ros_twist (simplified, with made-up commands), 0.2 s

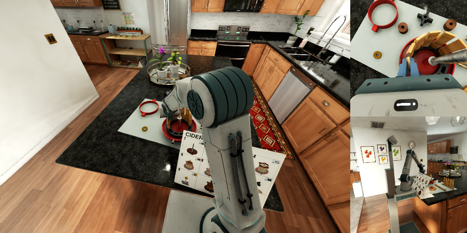R 551 317 169, 48 20 -85, 38 -92 0, 8. Base. Head 11 44. Camera 4 166 714, 71 14 -70, 19 -98 0

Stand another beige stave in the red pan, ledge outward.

twist: {linear: {x: 0.000, y: 0.000, z: 0.000}, angular: {x: 0.00, y: 0.00, z: 0.00}}
gripper: {position: 0.023}
cmd_vel: {linear: {x: 0.000, y: 0.000}, angular: {z: 0.00}}
head: {pan: 0.00, tilt: 0.00}
